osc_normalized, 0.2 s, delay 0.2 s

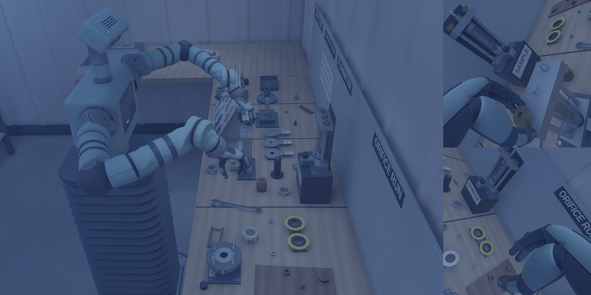R 470 -349 382, -1 1 -100, 94 34 0, 31, tips 13 18 104, 20 61 105, 5 61 106. L 504 218 224, -1 1 -100, -86 51 1, 29, tips 13 -18 104, 20 -60 105, 5 -61 105. Base. Camera 519 -1330 1148, -7 82 -56, 100 5 -4

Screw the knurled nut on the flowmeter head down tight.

[0.000, 0.000, 0.000, 0.000, 0.000, 0.000, 0.23, 0.000, 0.000, 0.000, 0.000, 0.000, 0.000, 0.000, 0.000, 0.000, 0.004, -0.002, 0.001, -0.007, -0.007, 0.613, 0.26, 0.000, 0.000, 0.000, 0.000, 0.000, 0.000, 0.000, 0.000, 0.000, 0.000, 0.000, 0.000]
